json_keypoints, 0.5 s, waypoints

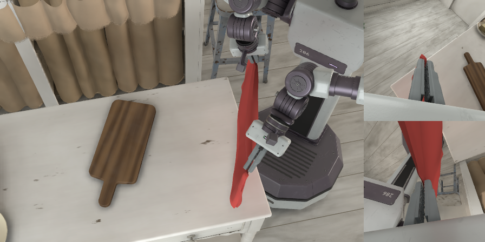R 270 -170 1046, -35 13 -93, 42 -87 -28, 5. L 638 2 1054, 78 -8 -62, -8 -100 3, 4. Camera 1166 153 2175, -43 -30 -85, -55 83 -1
{"right": {"points": [311.6, -185.5, 1156.9, 264.4, -159.2, 1049.0, 274.7, -180.6, 1042.1]}, "left": {"points": [543.6, 11.8, 1128.3, 636.6, -9.7, 1054.7, 638.5, 14.3, 1054.0]}}

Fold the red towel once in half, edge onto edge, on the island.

{"right": {"points": [313.1, -201.5, 1127.2, 270.3, -171.1, 1018.5, 281.6, -194.0, 1010.9]}, "left": {"points": [549.9, 2.1, 1097.0, 642.6, -23.0, 1023.9, 645.3, 2.6, 1023.1]}}
